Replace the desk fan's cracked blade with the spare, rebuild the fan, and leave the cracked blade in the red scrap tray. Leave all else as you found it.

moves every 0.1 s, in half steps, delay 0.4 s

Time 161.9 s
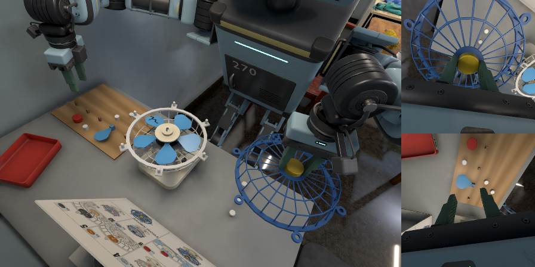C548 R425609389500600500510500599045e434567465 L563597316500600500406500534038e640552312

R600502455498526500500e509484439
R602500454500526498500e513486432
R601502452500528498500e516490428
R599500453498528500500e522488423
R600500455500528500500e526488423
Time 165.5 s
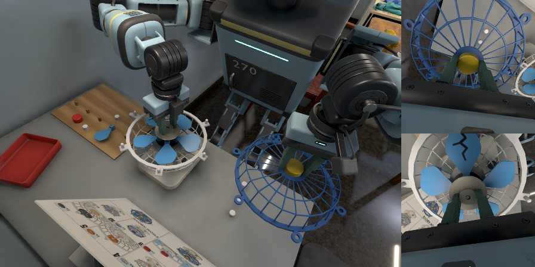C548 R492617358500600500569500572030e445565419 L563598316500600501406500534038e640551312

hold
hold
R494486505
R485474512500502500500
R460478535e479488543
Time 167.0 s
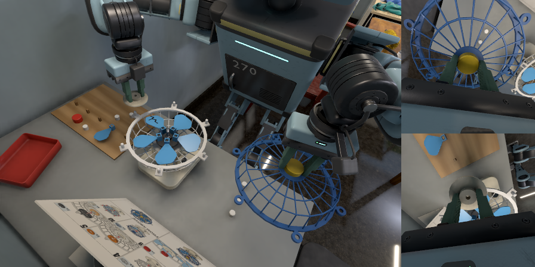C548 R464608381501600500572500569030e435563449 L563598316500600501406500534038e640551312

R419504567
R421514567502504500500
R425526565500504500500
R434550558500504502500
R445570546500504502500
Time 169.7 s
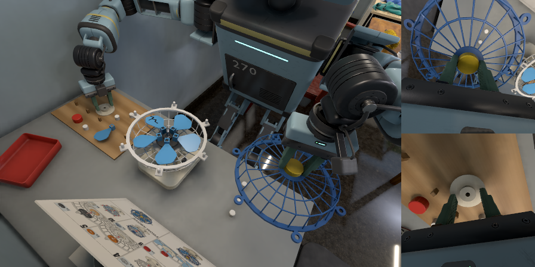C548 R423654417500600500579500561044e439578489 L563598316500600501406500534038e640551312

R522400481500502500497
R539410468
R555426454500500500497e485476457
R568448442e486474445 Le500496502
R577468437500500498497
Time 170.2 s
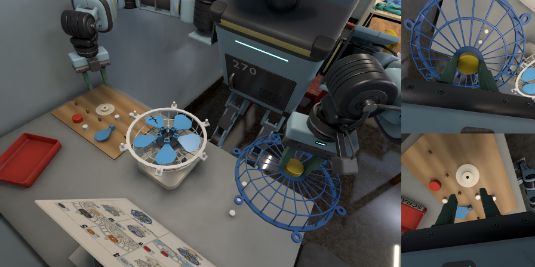C548 R424627416500600500579500561044e440574491 L563598316500600501406500534038e640551312

R581486435
R583494430500500500497
R585500430
R585500432500500498497e498484414
R583502432e503482415
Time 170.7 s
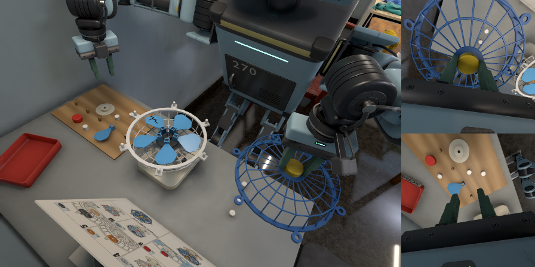C548 R439610403500600500579500561035e436568479 L563598316500600501406500534038e640551312

R583500432498500500497
R583500432
R583500430498500500497
R583502432e528488406
R577506437e531488414
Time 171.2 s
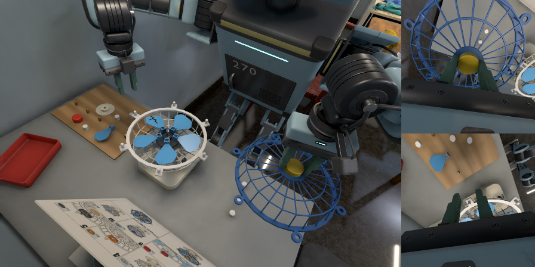C548 R462609385500600501579499561029e435564456 L563597316500600500406500534038e640551312

R555514456
R531520474
R511516491
R502506498
hold
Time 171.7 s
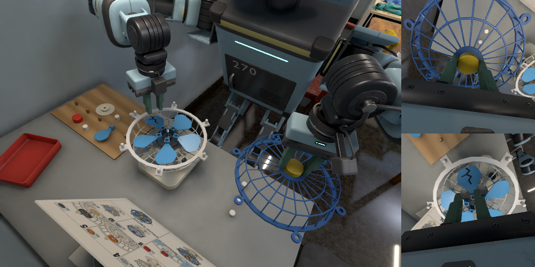C548 R483609366499600500580500561023e441561430 L563598316500600501406500534038e640551312

hold
R500518500498498496500
R500536500495498494500
R500542502
R500536500498498498500
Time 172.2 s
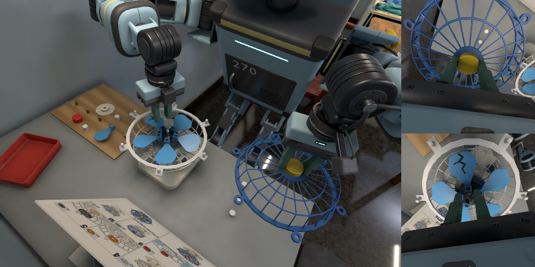C548 R488612363500600500580500561023e443562425 L563598316500600501406500534038e640551312

R500528500
R500518500
hold
R500502500
R500500500500500500477
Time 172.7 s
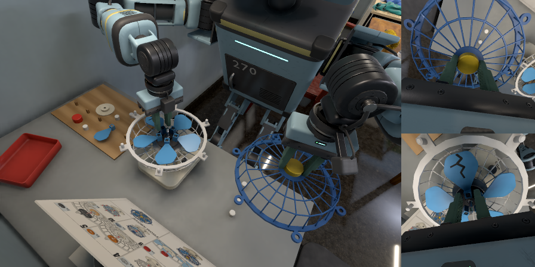C548 R488621363503600497578500562023e441567427 L563598316500600501406500534038e640551312

hold
hold
hold
hold
hold
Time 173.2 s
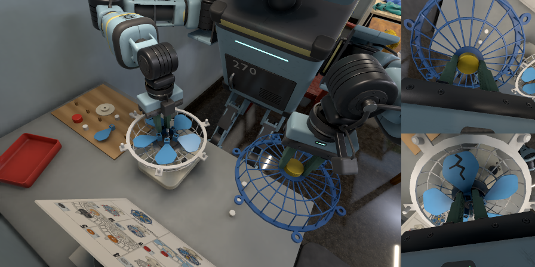C548 R488623363503600497578500562013e441568427 L563598316500600501406500534038e640551312

hold
R500500500502500502500
hold
R500500500502500502500
R500498500502502502500
R500496500502502502500
R500492500502500502500
R500486500
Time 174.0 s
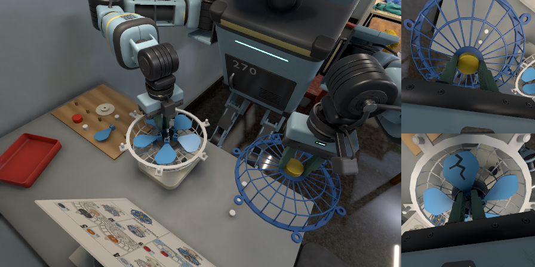C548 R488623363502600498578500562013e442568426 L563598316500600501406500534038e640551312

R500480500
R500474500
R500470500
R500468500
R500470500
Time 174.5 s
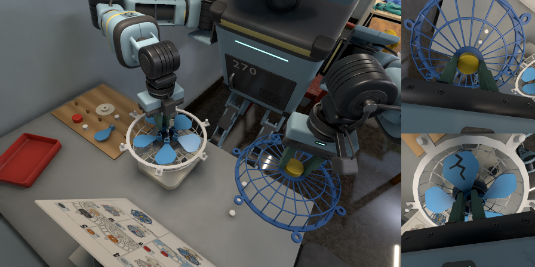C548 R488620363500600500579500562013e442567425 L563598316500600501406500534038e640551312

R502480500
hold
hold
hold
R486488500500492500500e497488508
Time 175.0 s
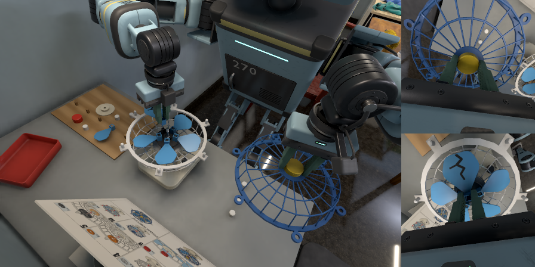C548 R488612363500600500579500562013e443563425 L563598316500600501406500534038e640551312

R468478500500484502500
R434480499498476502500
R403492499498470502500
R389498498498468502500
R387500499498466504500
R389500498499466506500
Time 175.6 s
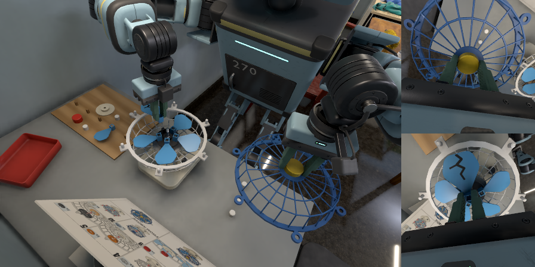C548 R485610363500600500575500566013e442561427 L563598316500600501406500534038e640551312

R389500498498466504500
R387500499500466504500e494500521
R387500499500466504500 Le500506498
R389500498499468506500
R389502498499466506500
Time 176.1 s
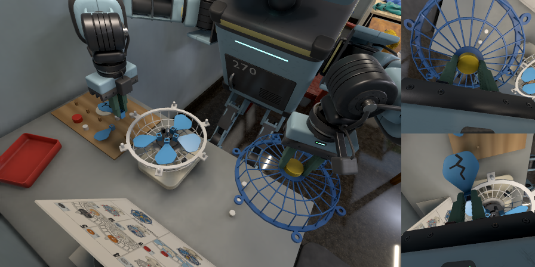C548 R457609362498600498552503585013e438564437 L563598316500600501406500534038e640551312

R389500498501466506500
R389502498500466504500
R393510498501464506500
R399520497501462506500
R413536498501462506500
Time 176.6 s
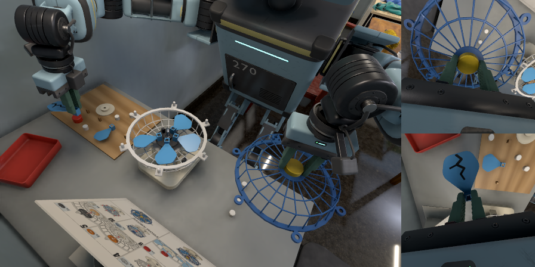C548 R426609362495600496523505597013e437565440 L563598316500600501406500534038e640551312

R425552498501462506500
R443570496501462508500
R459586496501462508500
R475600497501462506500
R490600497501466506500
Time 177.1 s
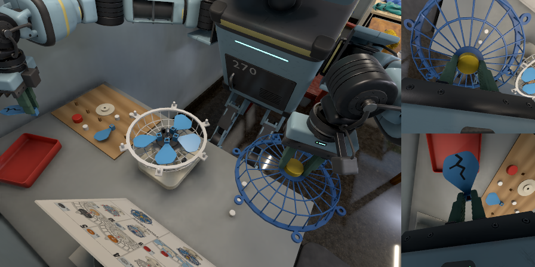C548 R398613362493600495490504599013e439567432 L563598316500600500406500534038e640551312

R498582498501474506500
R500556500500482504500
R500528500
hold
hold
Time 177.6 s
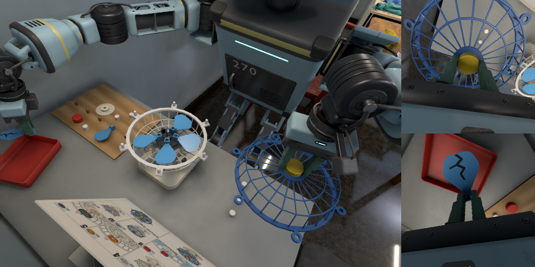C548 R388636362490599493457502590013e442578426 L563598316500600501406500534038e640551312

hold
hold
R502514498
R503530494
R503546490
R503550490
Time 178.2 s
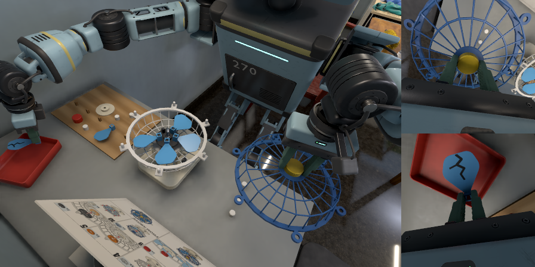C548 R388644362489599492450501587013e442582426 L563598316500600501406500534038e640551312

R503540492
R502526496
R500514498498498500500
R500510500498498498513
R500504500500500498500
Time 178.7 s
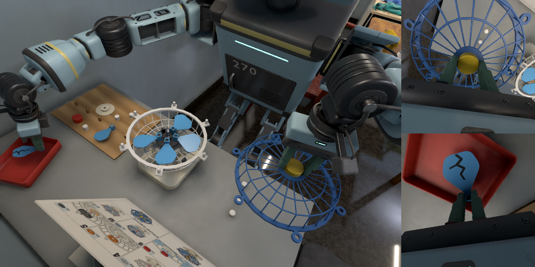C548 R389653360489599492450501587013e444586422 L563598316500600501406500534038e640551312

hold
hold
hold
hold
R500480500502496500500
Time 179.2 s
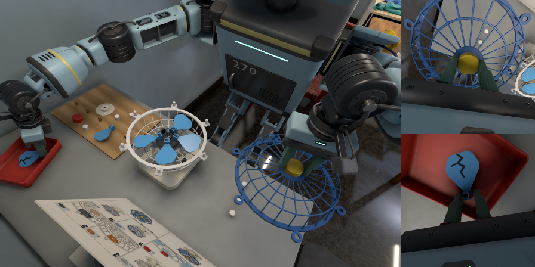C548 R389657359490599491450502586026e446588420 L563598316500600500406500534038e640551312

R502462502502492500500
R515456510502488498500
R531462523504486498500
R544472533506484497503
R557486542506484497500
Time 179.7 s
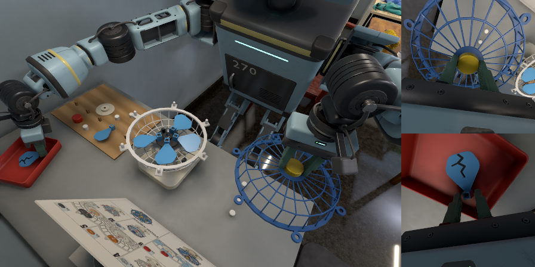C548 R389655359490599492449502586026e446588419 L563598316500600501406500534038e640551312

R568496547506484495504e475484581
R576500554504482496500
R585500559503480494500
R587502561505480493500
R587502561505480493503
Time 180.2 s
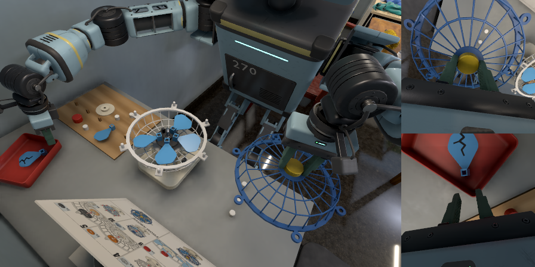C548 R398647366492600494438499578029e438582437 L563598316500600501406500534038e640551312

R587502559505480493500
R583500557505480493500
R565502545504484496500
R546502531504488496500
R524502515
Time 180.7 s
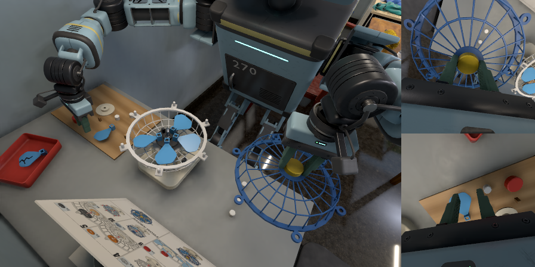C548 R421647381497600497425499566033e434580458 L563598316500600501406500534038e640551312

R509502505
hold
hold
R500518498502500500495e499498490
R500534496504500498493
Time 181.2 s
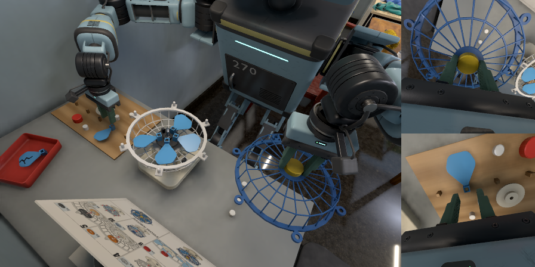C548 R436647392500600500417500556033e434580468 L563598316500600501406500534038e640551312

R502536496
R502532496
R500524500
R500518500
hold
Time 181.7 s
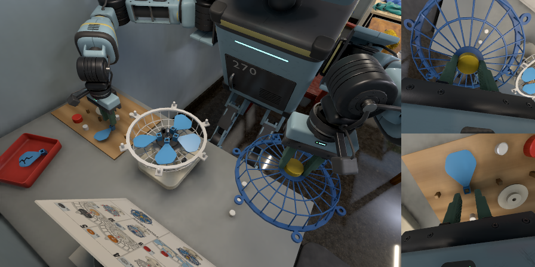C548 R436650391501600502417500556026e434580466 L563598316500600501406500534038e640552312

hold
hold
R500500500500500500474
hold
hold
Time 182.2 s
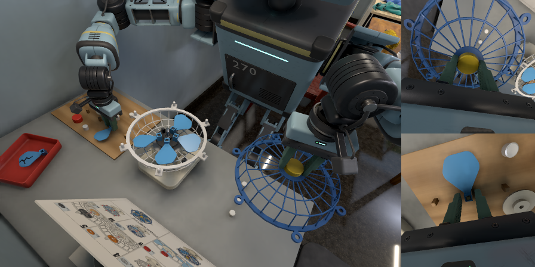C548 R436656391501600502417500556026e434582464 L563598316500600501406500534038e640552312

hold
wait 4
R500500500498500500500
R500500500498500502500
R500496500498500502500
R500490500
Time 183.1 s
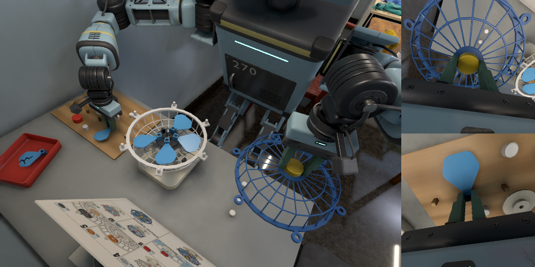C548 R436656391501600502417500556013e434582464 L563598316500600501406500534038e640552312

R500484500498500500500
R500480500
R500478500
R500478500
R500482500
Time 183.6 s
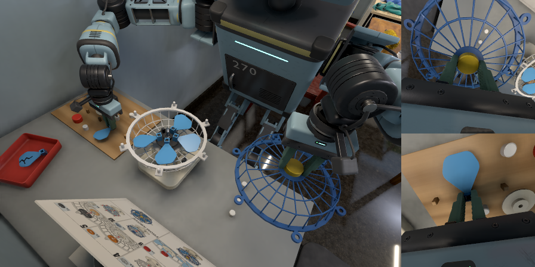C548 R436655391500600500417500556013e434582465 L563598316500600501406500534038e640552312

hold
hold
hold
R500482500500506500500
R500460500500514500500
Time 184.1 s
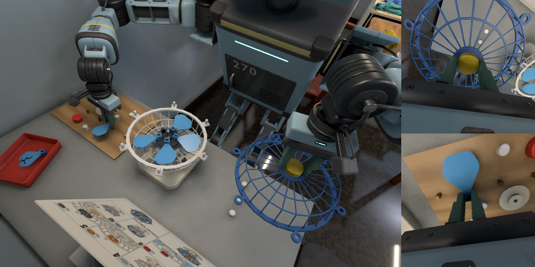C548 R436650391500600500417500556013e434580467 L563598316500600501406500534038e640552312

R500432500500520500500
R500412498500526500500
R506402495500530500500e500466498
R513404494500534500500e499464494
R523412487500534500500
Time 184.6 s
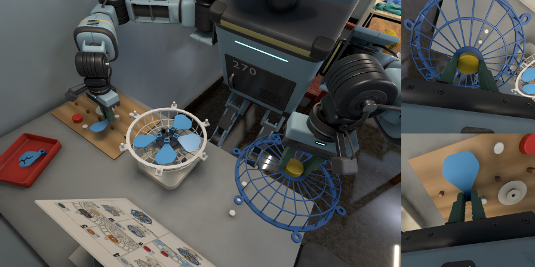C548 R436644391500600500421500561013e434579467 L563598316500600501406500534038e640552312

R534424482502534500500
R547434473500534500500
R559450467500534500500
R572466462500534498500
R581478455500534498500
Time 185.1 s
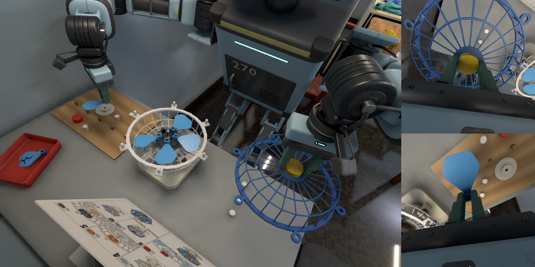C548 R440619389500600500443500582013e434571466 L563598316500600501406500534038e640552312

R587490452500534500500e508478431
R589498452500532500500
R591500452498530500500
R589502452498530500500
R587502452500532500500
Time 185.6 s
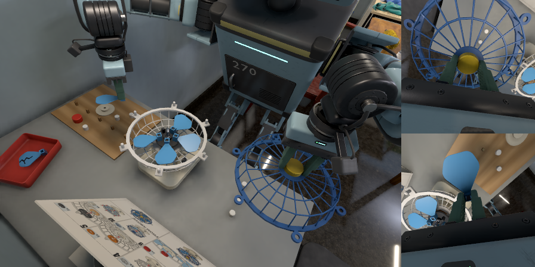C548 R458609379500600500471500596013e435566453 L563598316500600500406500534038e640552312

R582506457500530498500
R555514470498524498500e519496456
R528520485498524500500
R509516495500554500500
R502508500500588498500
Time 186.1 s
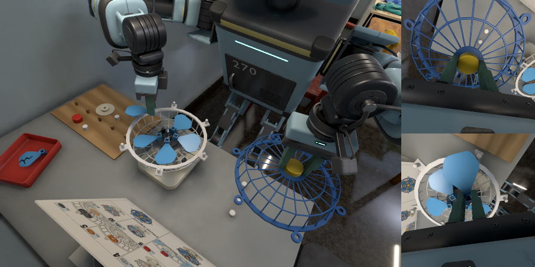C548 R482609366500600501500499600013e440562432 L563598316500600501406500534038e640551312

R498500500498604498500e498488504
R500498502500600500500
R500498502500564500500
hold
hold
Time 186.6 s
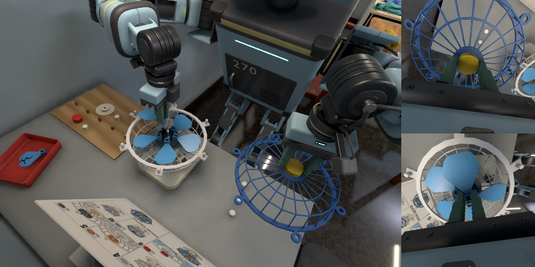C548 R488612363500600500551500586013e443562425 L563598316500600501406500534038e640551312

R500500500500500500500
hold
R500502500
R500516500
R498528502
R498530502
R500524500
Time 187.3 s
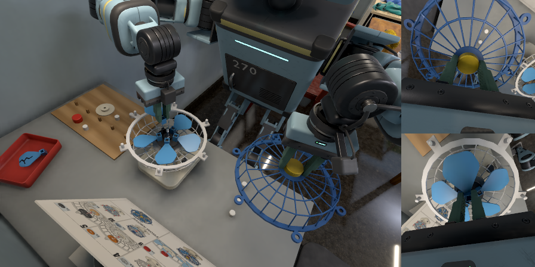C548 R488612363500600500579500561013e443561426 L563598316500600501406500534038e640551312

R500522500
R500520500
R500520500
R500520500
hold
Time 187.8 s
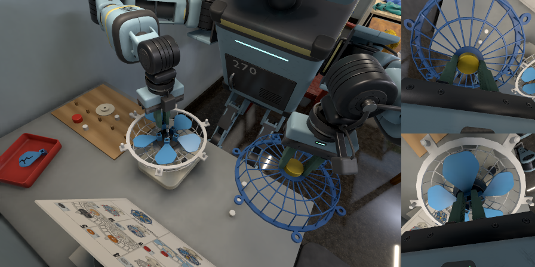C548 R488619363500600500579500561013e442564426 L563598316500600501406500534038e640551312

R500504500
hold
hold
hold
R500500500500500500510
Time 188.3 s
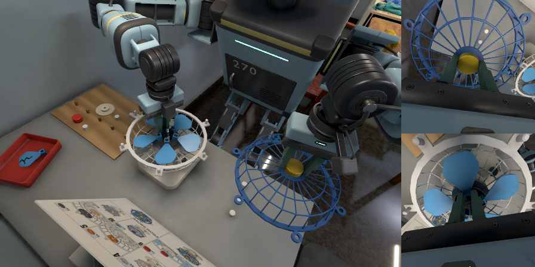C548 R488623363501600500579500561013e442566426 L563598316500600501406500534038e640551312

R500500500500500500509
hold
hold
R500488500
R500468500
R489450509
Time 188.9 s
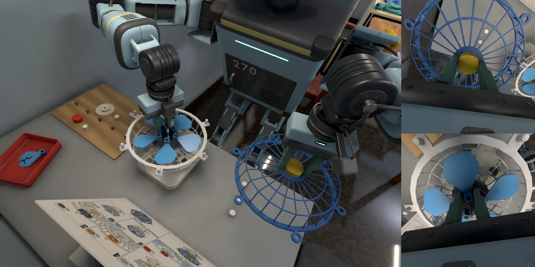C548 R488623363500600500579500561022e442566425 L563598316500600501406500534038e640551312

R467436528500500500503e486468538
R443444547500500500505e479474565
R426468561500498500500e473490585
R417490568502498500503
R415496570
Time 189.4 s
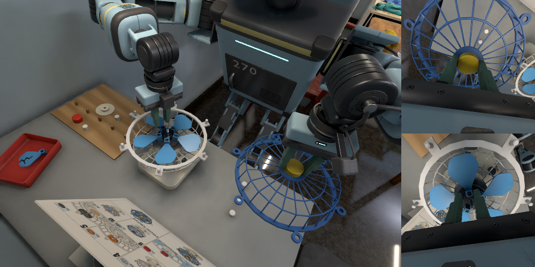C548 R486615364500600500579500561022e442564427 L563598316500600501406500534038e640551312

R415496568500500502503
R417502570
R415502570502498500503e498512589
R415500568e502512586
R415500568500500500503e507514582
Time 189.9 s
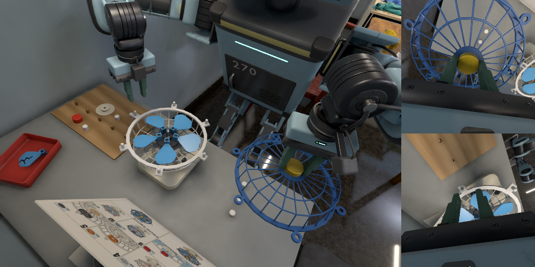C548 R465608381500600500578500562033e436562449 L563597316500600500406500534038e640552312

R415506568500500502500e511516577
R419518567500498502503e512518569
R423530565
R432552556
R445574544502498500500
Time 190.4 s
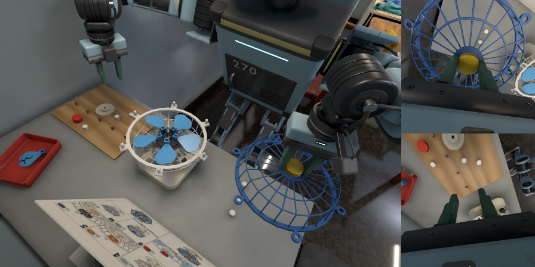C548 R443609400500600500578500563039e435566474 L563598316500600501406500534038e640551312

R461590532
R478602519
R489606509500500502500
R496606502
R500590500
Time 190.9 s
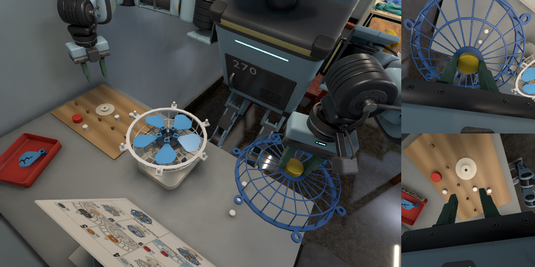C548 R425622415500600500577499564042e439572489 L563598316500600501406500534038e640551312

R500566500500498500500
R500538500
R502516500
hold
hold
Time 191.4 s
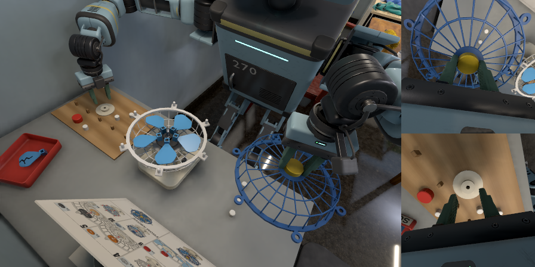C548 R423649417500600501577500564042e439577490 L563598316500600501406500534038e640551312

hold
R498514500498500500500
R498528500
R500530500e497500494
R500524498e497498492
R500514500
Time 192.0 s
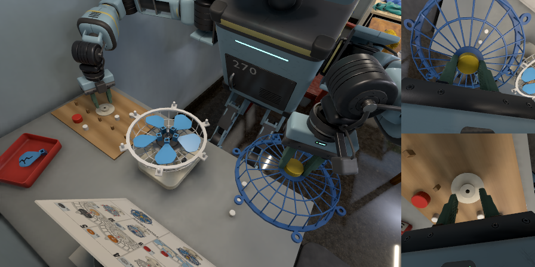C548 R423652417500600501576500565042e439578489 L563598316500600501406500534038e640551312

hold
hold
R500500500500500500460
R500500500500500500460
R500500500500500500466
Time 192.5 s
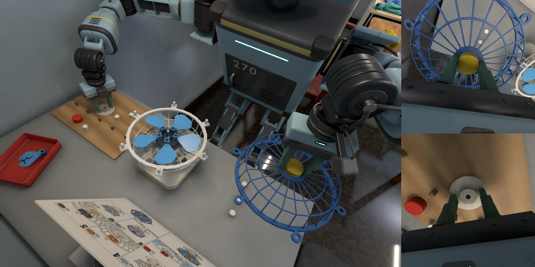C548 R423658416500600500576500565042e439578488 L563598316500600501406500534038e640551312

hold
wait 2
R500480498
R500456498
R500430500
R500410502
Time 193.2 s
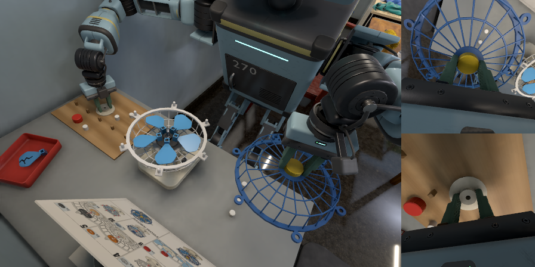C548 R423659417500600500576500565030e439578488 L563598316500600501406500534038e640551312

R500398500
R502398498
R509400491
R518402484
R533410472500498500500
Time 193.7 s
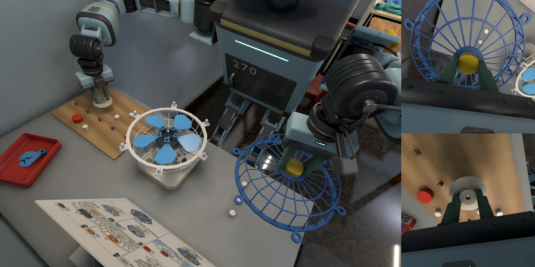C548 R423645416500600500576501565030e440576491 L563598316500600501406500534038e640551312

R548422460e488474463 Le498500500
R560442447
R570460438
R577482435
R579492435
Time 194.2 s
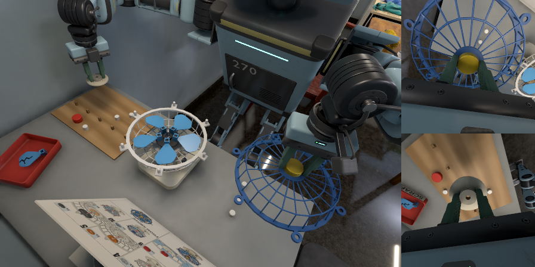C548 R427618413499600500576501565030e439572489 L563598316500600501406500534038e640551312

R579498433e492484428
R579500433e496480424
R581500433e501480415
R579500431498498500500e505484415
R579500433e510486412
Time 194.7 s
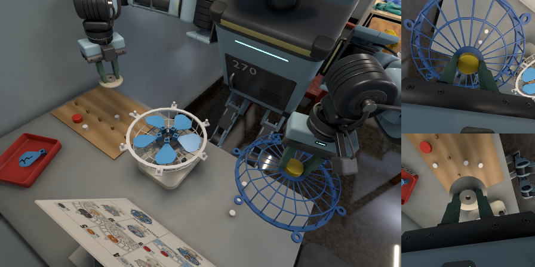C548 R445608397499600500576500565030e435566472 L563598316500600501406500534038e640551312

R579500433e516488410
R579498433e522488409
R579500433500500498500e528492408
R579500435e534488412
R574502439
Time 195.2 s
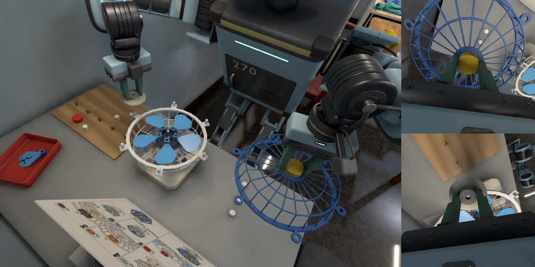C548 R467609379499600500575501566030e436561449 L563598316500600501406500534038e640552312

R553508456
R533510472498498500500
R513506489
R504502498
hold
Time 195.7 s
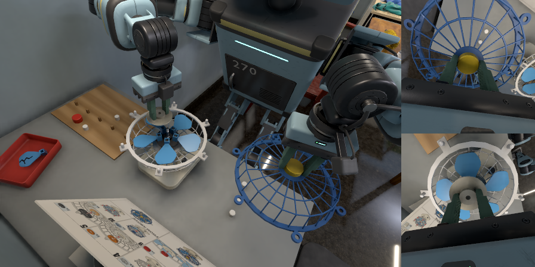C548 R488609361499600500575500566030e444558424 L563598316500600501406500534038e640551312

hold
R498512500
R498524502
R498528502
R498524502
